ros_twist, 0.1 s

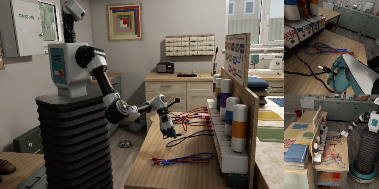R 259 -534 61, 30 -26 -92, -82 -57 -10, 0, tips 18 37 107, 19 53 108, 6 46 62, -11 43 55, -22 42 50. Base. Camera -781 -1225 593, 73 65 -22, 66 -75 -4

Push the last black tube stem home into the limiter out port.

twist: {linear: {x: 0.054, y: -0.147, z: 0.084}, angular: {x: 0.01, y: 0.03, z: 0.04}}
gripper: {position: 0.000}
thumb: {thumb_x: 0.000, thumb_y: 0.000, thumb_z: 0.000}
index: {index_x: 0.000, index_y: 0.000, index_z: 0.000}
middle: {middle_x: 0.000, middle_y: 0.000, middle_z: 0.000}
ring: {ring_x: 0.000, ring_y: 0.000, ring_z: 0.000}
little: {little_x: 0.000, little_y: 0.000, little_z: 0.000}
cmd_vel: {linear: {x: 0.000, y: 0.000}, angular: {z: 0.00}}
